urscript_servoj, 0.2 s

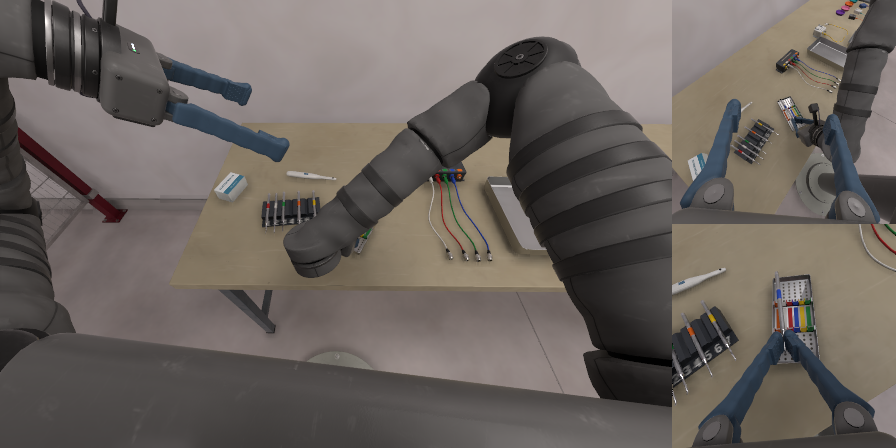R joints 105 -7 -124 118 -154 106 116, 447 17 55, 66 -20 -72, -30 -96 -1, 1. L joints 65 55 -17 142 -120 107 -12, 398 153 388, 53 -59 -60, -80 -59 -12, 124. Camera 93 8 567, 59 6 -81, 11 -99 0
servoj([1.8349, -0.1203, -2.1627, 2.0658, -2.6837, 1.8490, 2.0183]) # right
rq_move(253) # right
servoj([1.1384, 0.9672, -0.2902, 2.4727, -2.0902, 1.8686, -0.2064]) # left
rq_move(0) # left

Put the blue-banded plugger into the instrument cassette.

servoj([1.8165, -0.1134, -2.1752, 2.0624, -2.6644, 1.8914, 2.0524]) # right
rq_move(254) # right
servoj([1.1395, 0.9669, -0.2913, 2.4727, -2.0908, 1.8693, -0.2060]) # left
